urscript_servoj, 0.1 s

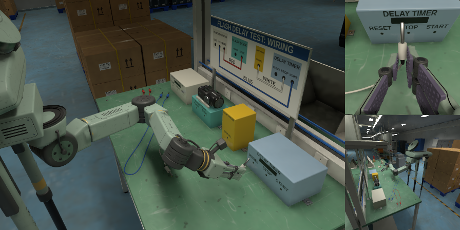R joints -27 84 85 125 147 98 -87, 747 -238 94, 80 -4 -59, -5 -100 0, 13. Torso joints 611. Base. Camera 347 -756 720, 30 79 -53, 92 -39 -7
servoj([-0.4683, 1.4587, 1.4806, 2.1785, 2.5577, 1.7170, -1.5120])
rq_move(228)
set_torso([0.611])
set_base([0.000, 0.000, 0.0000])

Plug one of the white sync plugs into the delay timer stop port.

servoj([-0.4335, 1.5044, 1.5149, 2.1504, 2.5425, 1.7334, -1.5837])
rq_move(255)
set_base([0.000, 0.000, 0.0002])
